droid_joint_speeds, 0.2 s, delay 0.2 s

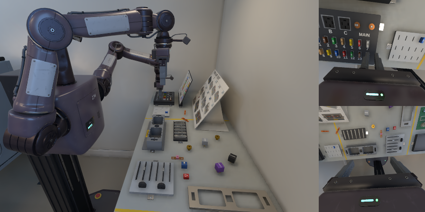R joints 166 -13 -139 70 -21 91 -159, 437 80 356, 0 0 -100, 0 -100 0, 110. L joints -4 124 -17 91 -67 33 95, 376 581 69, 0 0 -100, 1 -100 0, 14. Torso joints 623. Base. Camera 480 -571 536, -9 90 -43, 100 9 -2

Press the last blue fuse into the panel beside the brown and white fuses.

[0.00, 0.00, 0.00, 0.00, 0.00, 0.00, 0.00, 0.00, -0.28, 0.03, 0.59, 0.38, -0.04, -0.10, 0.62, 0.87, 0.000, 0.000, 0.000, 0.00]
